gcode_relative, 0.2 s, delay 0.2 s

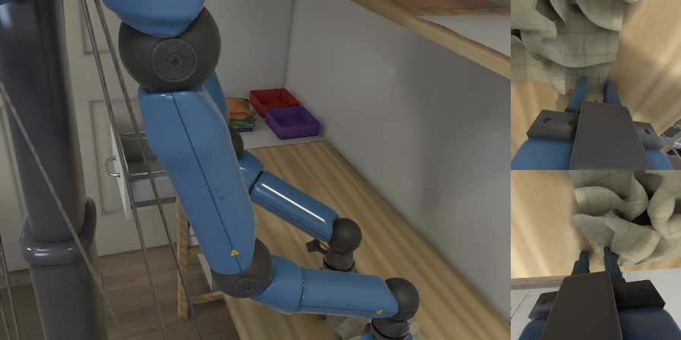R 483 -201 793, 3 1 -100, 96 29 3, 30. L 444 -19 793, 2 0 -100, -98 -19 -2, 33. Base. Camera 54 -772 1665, 20 83 -52, 98 -19 7

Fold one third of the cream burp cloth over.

T1 G91 G1 X1.7 Y-0.4 Z0.1 A0.1 B-0.4 C0.0 S21.4
T2 G91 G1 X2.5 Y0.3 Z0.0 A-0.1 B0.3 C0.0 S21.5
